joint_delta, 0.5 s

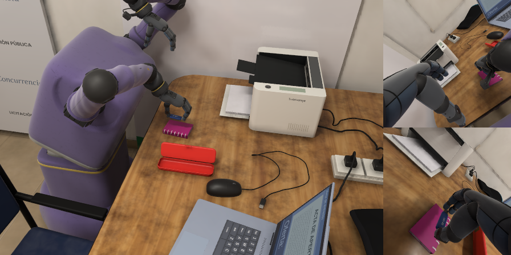R joints -9 144 63 141 86 -69 102, 506 -131 73, 0 0 -100, 100 0 0, 45, tips 17 9 106, 26 70 107, 7 70 107. L joints 162 8 -63 104 106 -115 101, 414 -1 287, 0 0 -100, -100 0 0, 83, tips 17 11 104, 26 -92 107, 7 -92 107. Torso joints 19. Camera 761 -1156 844, -15 77 -62, 98 19 0

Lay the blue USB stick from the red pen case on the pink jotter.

R445491517513453477526485t501510499i500491498m500495499 L499500500501500500501500
